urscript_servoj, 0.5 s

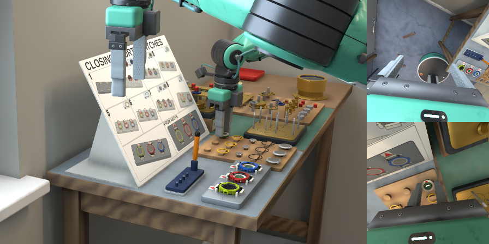R joints 103 67 -118 106 -90 73 -120, 540 -411 32, 1 0 -100, -38 -93 0, 29. L joints 117 37 -100 86 -69 98 -132, 629 216 309, 0 0 -100, 0 -100 0, 110. Torso joints 578. Base. Camera 373 1141 545, 17 -94 -30, -98 -19 4
servoj([1.7976, 1.1645, -2.0567, 1.8448, -1.5659, 1.2747, -2.0936]) # right
rq_move(187) # right
servoj([2.0390, 0.6509, -1.7533, 1.5014, -1.2110, 1.7018, -2.3013]) # left
rq_move(0) # left
set_torso([0.578])
set_base([0.000, 0.000, 0.0000])

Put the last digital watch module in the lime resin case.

servoj([1.8178, 1.1516, -2.0365, 1.8796, -1.5545, 1.3077, -2.0490]) # right
rq_move(193) # right
set_base([0.000, 0.000, 0.0001])
